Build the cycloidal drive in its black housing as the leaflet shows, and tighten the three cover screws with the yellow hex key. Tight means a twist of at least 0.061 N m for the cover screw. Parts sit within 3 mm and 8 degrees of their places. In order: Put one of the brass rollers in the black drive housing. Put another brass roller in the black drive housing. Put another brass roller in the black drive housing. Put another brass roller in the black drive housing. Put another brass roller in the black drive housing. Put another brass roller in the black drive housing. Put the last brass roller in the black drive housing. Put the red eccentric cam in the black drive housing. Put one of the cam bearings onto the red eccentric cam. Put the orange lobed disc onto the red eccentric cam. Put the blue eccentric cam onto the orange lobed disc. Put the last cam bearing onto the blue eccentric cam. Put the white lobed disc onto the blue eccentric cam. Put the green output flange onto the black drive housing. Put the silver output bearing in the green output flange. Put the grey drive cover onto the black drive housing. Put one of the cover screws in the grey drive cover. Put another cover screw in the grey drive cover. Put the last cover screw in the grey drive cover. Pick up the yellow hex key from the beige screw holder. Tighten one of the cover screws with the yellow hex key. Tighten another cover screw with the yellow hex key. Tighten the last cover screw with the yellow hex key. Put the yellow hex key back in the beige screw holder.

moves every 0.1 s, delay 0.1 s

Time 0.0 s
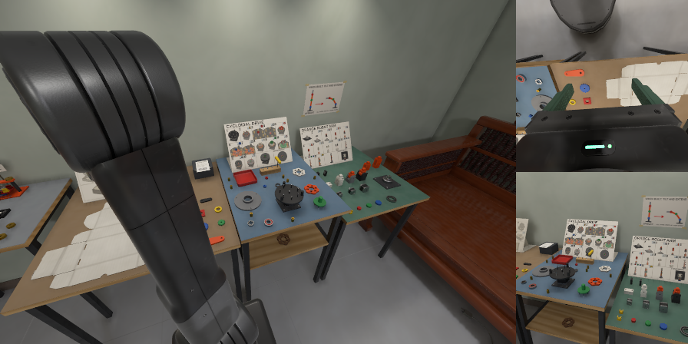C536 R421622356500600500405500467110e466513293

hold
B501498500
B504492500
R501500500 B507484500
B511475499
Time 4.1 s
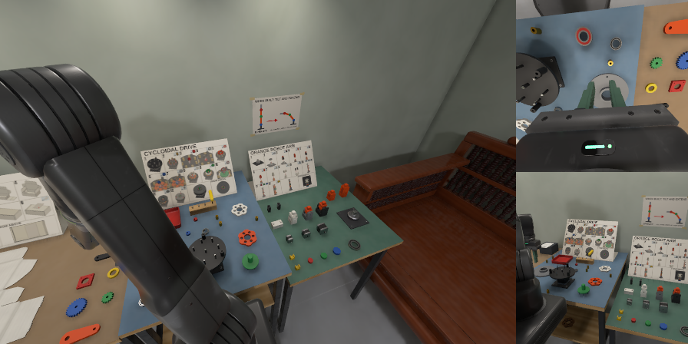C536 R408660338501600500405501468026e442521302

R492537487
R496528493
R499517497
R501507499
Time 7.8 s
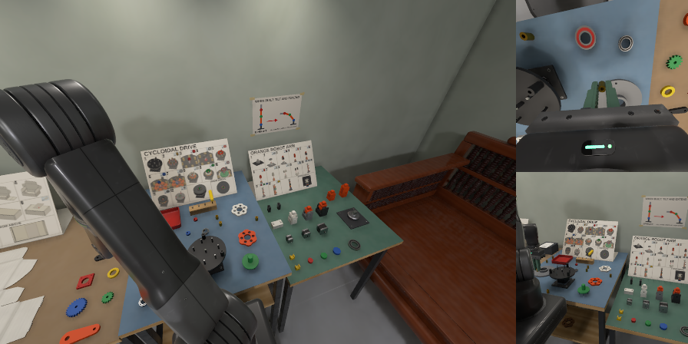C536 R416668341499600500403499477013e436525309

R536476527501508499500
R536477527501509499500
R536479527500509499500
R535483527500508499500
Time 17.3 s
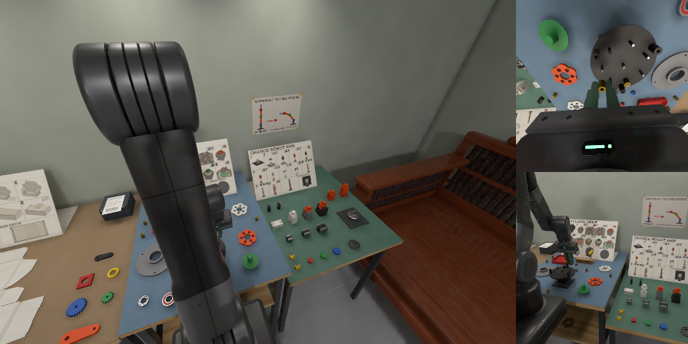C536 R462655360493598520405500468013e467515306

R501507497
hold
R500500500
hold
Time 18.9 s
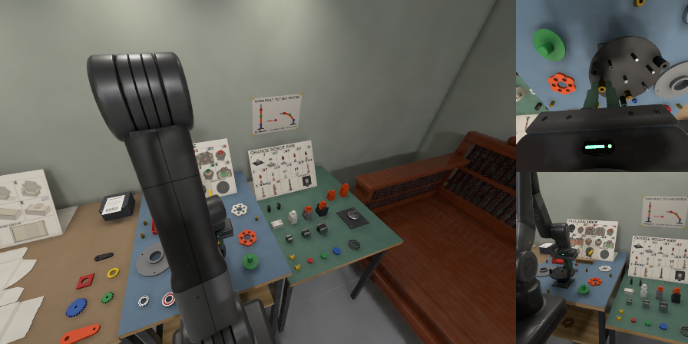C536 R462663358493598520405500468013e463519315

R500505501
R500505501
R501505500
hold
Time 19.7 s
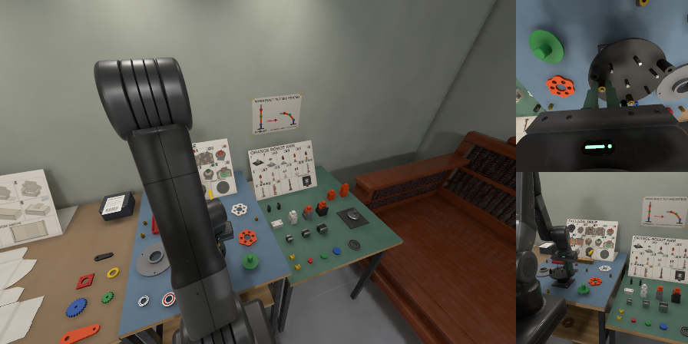C536 R462666358493598520405500468013e461520319

hold
hold
R500500500500500500513
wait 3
R501500500
hold
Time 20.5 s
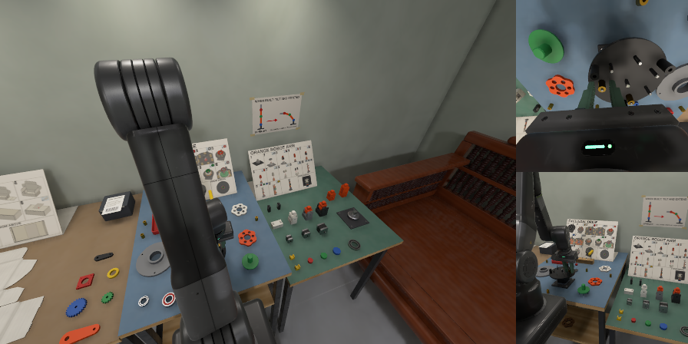C536 R462666358493598520405500468026e461520319

hold
R500491499
R499483497
R498478488496501499500
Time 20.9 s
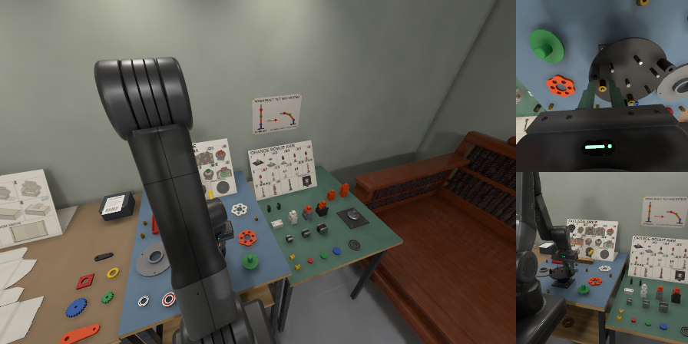C536 R462664358493598520405500468026e462520317

R495479477492503497500
R491489462487505496500
R488502449483507495500
R487515447481508495500
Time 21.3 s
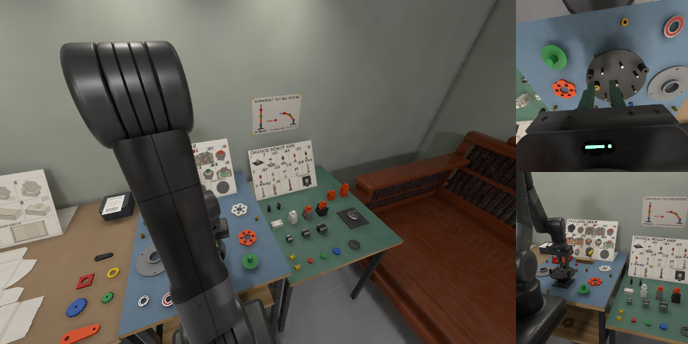C536 R460657349497600509404500472026e465515304

R488524451482507496500
R490532462486506497500
R493536473490504498500
R497530485494502500500
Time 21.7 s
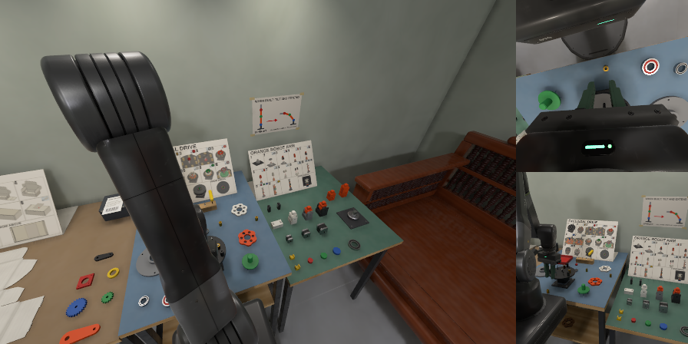C536 R455666329503599485402501482026e454519311

R499519493497501500500
R500508497
R500502499
hold
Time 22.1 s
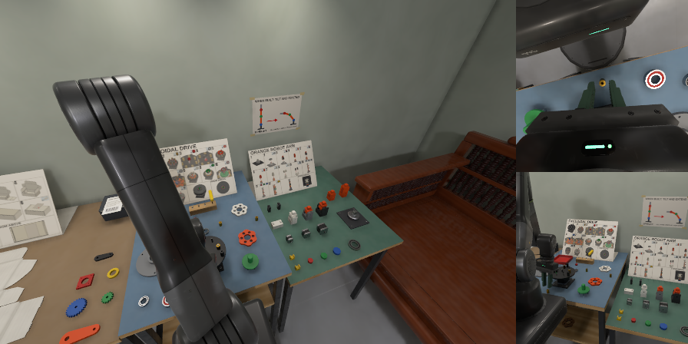C536 R454675325504598480401501484026e444526322

hold
R501506500
R501513500500501501500
R501516500
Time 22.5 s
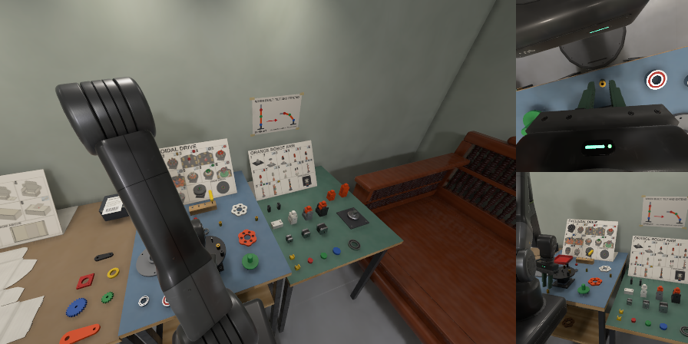C536 R454677325503598479401500484026e443527323

R501515499
R500511499
R500507500
R501503500
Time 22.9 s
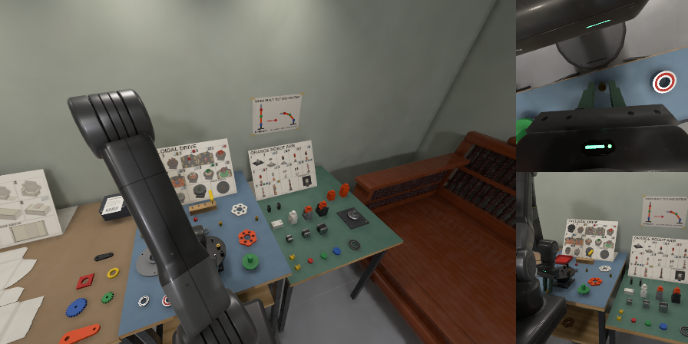C536 R454683325503598479401500485026e438533330

R501501499
hold
hold
R500500500500500500474
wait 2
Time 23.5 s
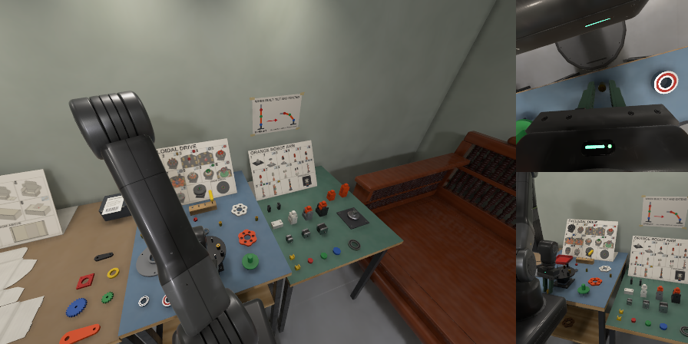C536 R454684325503598479401500485026e437534332

hold
hold
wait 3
R501491500
R501481501
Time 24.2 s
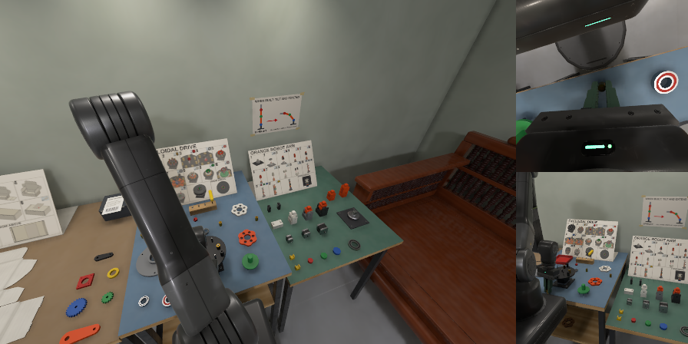C536 R454684325503598479401500485013e437535332

R501467504
R500457509
R500453519
R499455527
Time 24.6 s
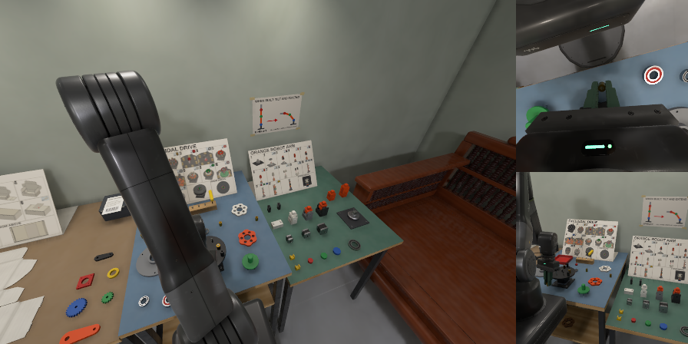C536 R454671327502598480401499485013e449523318

R498466531
R498480530500499500500
R498496522
R499507512
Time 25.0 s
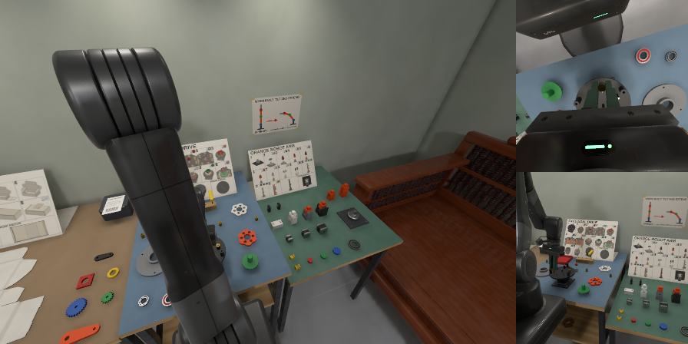C536 R453656340502598480401499484013e461517309

hold
R500502501
hold
hold
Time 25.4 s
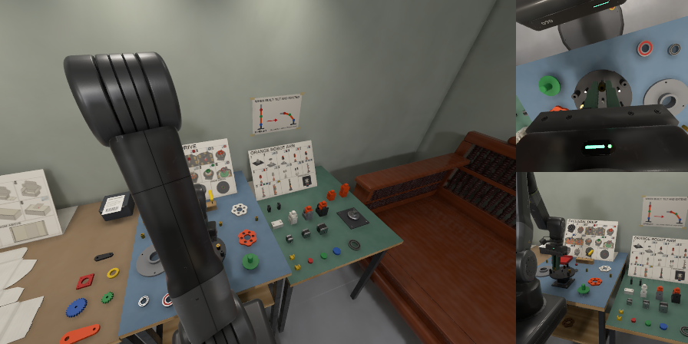C536 R453658343503598479401499484013e459518312

R501501499
R501503499
R500505499500501499500
R500505499
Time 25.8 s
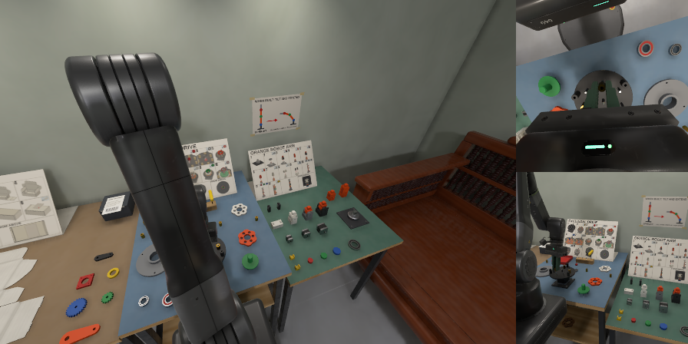C536 R453659343503598480401499484013e459519313

R500505499500500500500
R500505499
R500505500
R501505500
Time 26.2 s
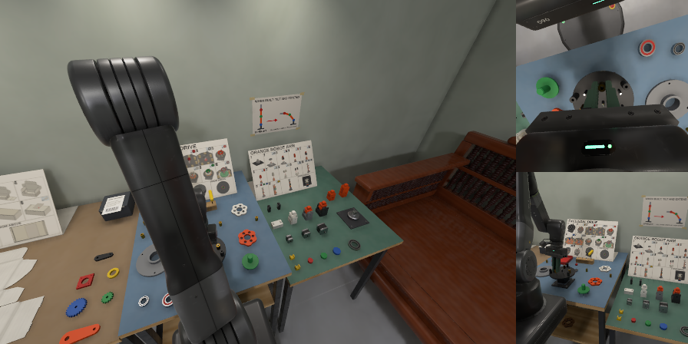C536 R453661342503598480401500485013e457520315

R501505499
R501505498
R500505498
R501505499
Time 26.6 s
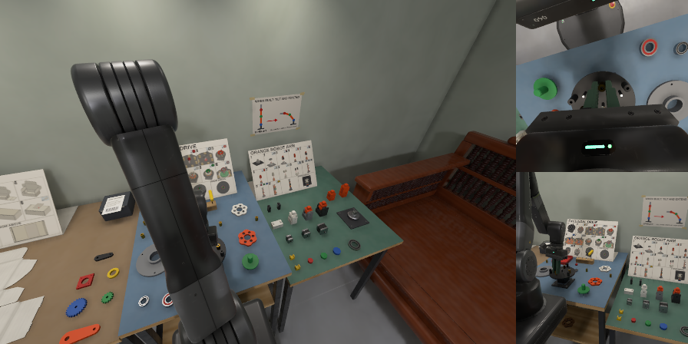C536 R453664342503598480401500485013e456521317

R501505499
R501505499
R501504499
hold
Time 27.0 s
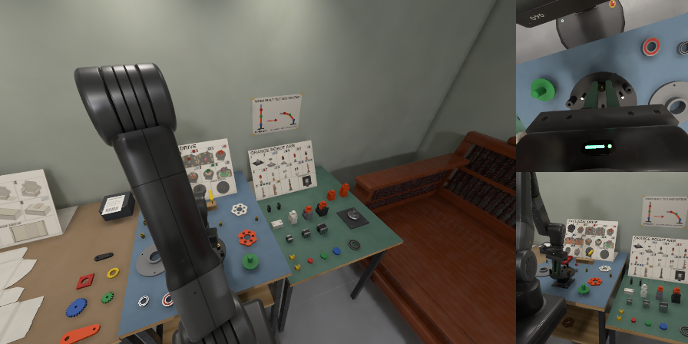C536 R453666342503598479401500485013e454522320

hold
R501500499
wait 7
R501500499500500500513
hold
hold
hold
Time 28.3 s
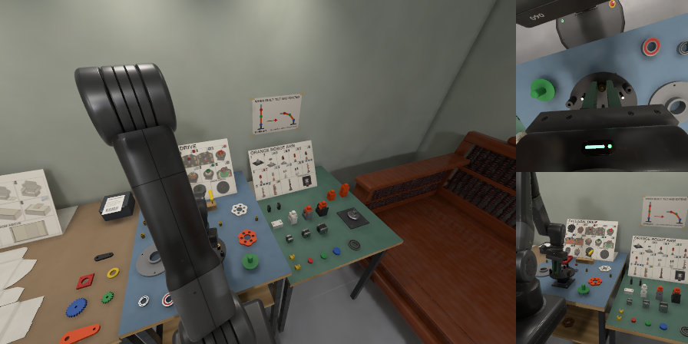C536 R453666342503598479401500485025e454522320

R500499500
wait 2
R500499500
R500494499
R499487500
R493480503
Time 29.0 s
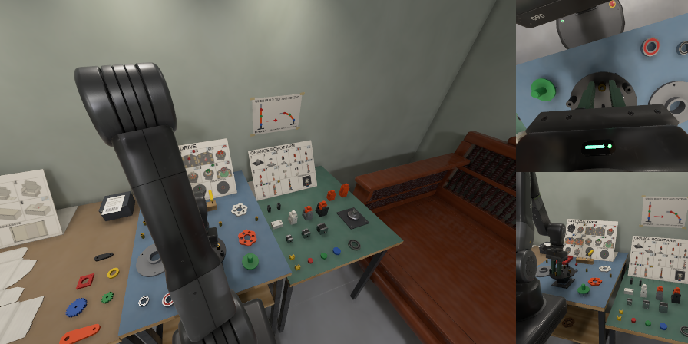C536 R453665342503598479401500485026e455522319

R485477507501500500500
R472484514502500500500
R461495520503500501500
R455502523503499501500
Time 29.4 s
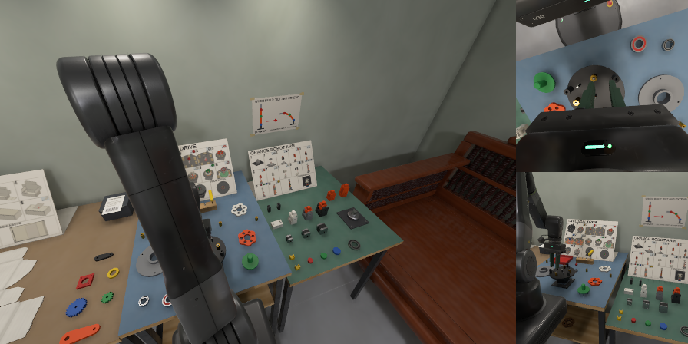C536 R446657346503598481401500485026e456519312

R455503523503500501500
R455505523504500501500
R455508523504500501500
R455509523504500501500
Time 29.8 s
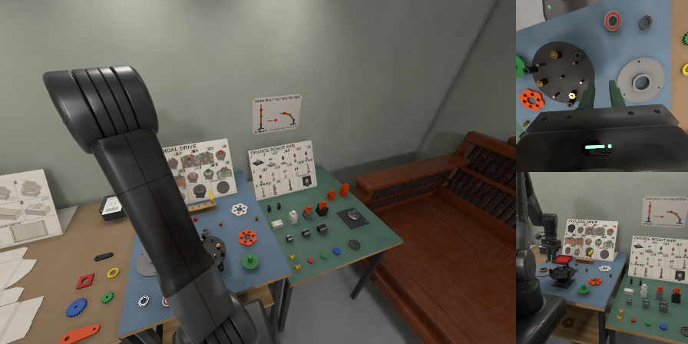C536 R427658356502599486401500485026e447523317

R456509523504500501500
R456509523504500501500
R456509523503500501500
R456509523503500501500
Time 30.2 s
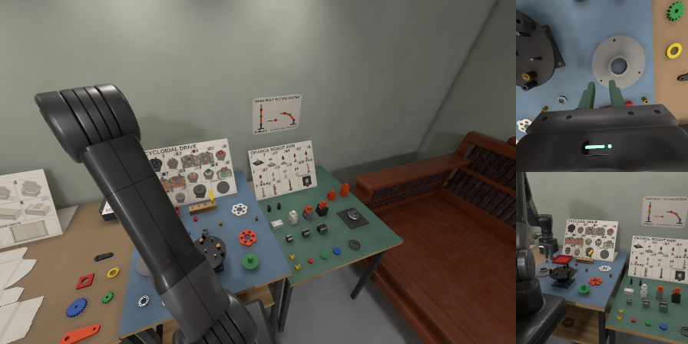C536 R407662366502600491401501484026e435531322

R456508523504500502500
R456508523504500502500
R458510522504500501500
R464514519503500501500
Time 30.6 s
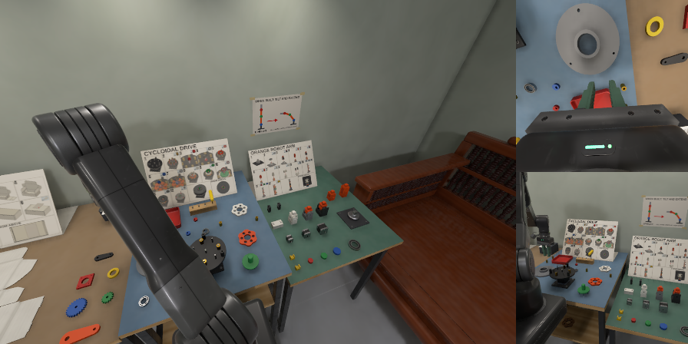C536 R388666377501600496401500484026e424540327

R472518515503500501500
R484517509
R493513503
R499506501
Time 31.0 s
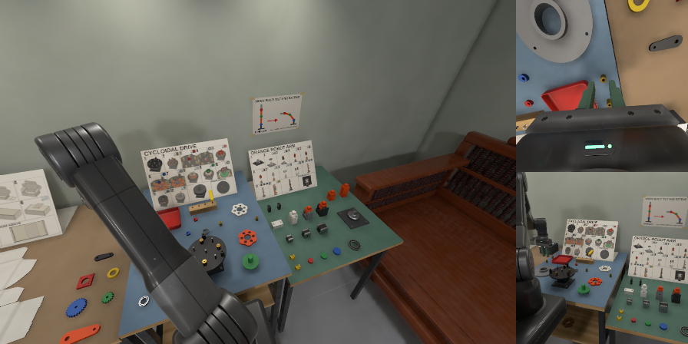C536 R375674383501600500401501484026e415550331

hold
hold
hold
hold
